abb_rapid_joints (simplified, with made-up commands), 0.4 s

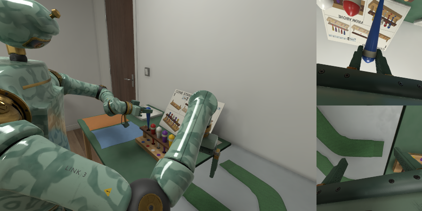R joints 66 29 -41 88 164 164 111, 539 -229 172, -2 0 -100, -56 83 2, 110. L joints 71 43 -87 131 37 -127 138, 527 195 218, 93 24 -28, -25 97 0, 29. Torso joints 316. Base. Camera 264 -565 520, 37 87 -32, 92 -38 2
T_ROB_R: MoveAbsJ [65.7,28.5,-40.6,87.8,163.7,163.8,110.5], v10, fine, tool0;
T_ROB_R: g_MoveTo 110.0;
T_ROB_L: MoveAbsJ [71.1,42.6,-87.0,130.6,36.7,-126.9,137.5], v10, fine, tool0;
T_ROB_L: g_MoveTo 29.2;
Set_torso [315.5];
Set_base [0.0,0.0,0.0];

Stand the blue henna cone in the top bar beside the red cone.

T_ROB_L: MoveAbsJ [68.9,41.6,-94.3,125.2,28.1,-122.0,141.2], v150, fine, tool0;
T_ROB_L: g_MoveTo 26.5;
Set_base [0.0,0.1,0.0];
